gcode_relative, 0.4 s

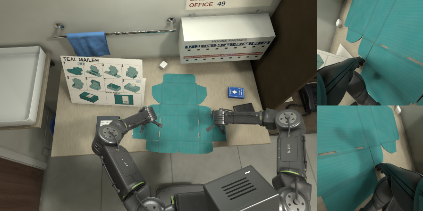R 484 -171 827, -32 -38 -87, 89 18 -41, 81, tips 12 -31 89, 16 112 89, 3 111 91, -11 111 87, -26 105 70. L 523 245 827, -32 38 -87, -89 19 41, 81, tips 13 31 89, 17 -113 88, 3 -111 91, -11 -111 87, -26 -106 69. Base. Camera 110 182 2052, 39 -2 -92, -7 -100 -1

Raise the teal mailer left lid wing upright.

T1 G91 G1 X-39.2 Y-23.1 Z0.3
T1 M100 (index) 1.8 -1.8 -0.2
T2 G91 G1 X-67.1 Y-22.2 Z0.5
T2 M100 (index) 0.4 2.4 1.6
